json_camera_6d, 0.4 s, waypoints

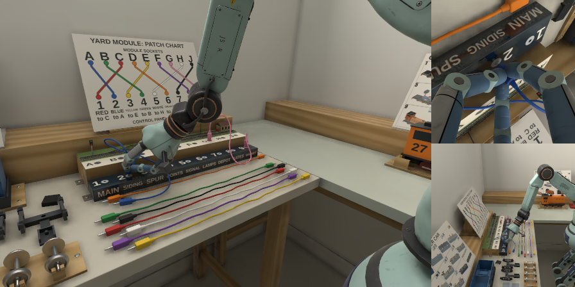R -206 57 627, -73 59 35, -67 -72 -19, 3, tips 0 -4 144, 11 4 147, -12 5 146. Base. Camera 326, 4 -94 -33
{"arm": {"position": [-0.206, 0.057, 0.627], "rotation": [-0.142, 0.377, -0.916, -0.670, -0.718, -0.192], "gripper": 0.003, "thumb": [0.000, -0.004, 0.144], "index": [0.011, 0.004, 0.147], "middle": [-0.012, 0.005, 0.146]}, "base": [0.000, 0.000, 0.000]}

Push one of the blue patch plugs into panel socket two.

{"arm": {"position": [-0.210, 0.052, 0.624], "rotation": [-0.130, 0.358, -0.925, -0.799, -0.590, -0.116], "gripper": 0.014, "thumb": [0.000, -0.009, 0.144], "index": [0.016, 0.007, 0.147], "middle": [-0.015, 0.007, 0.146]}, "base": [0.000, 0.000, 0.000]}
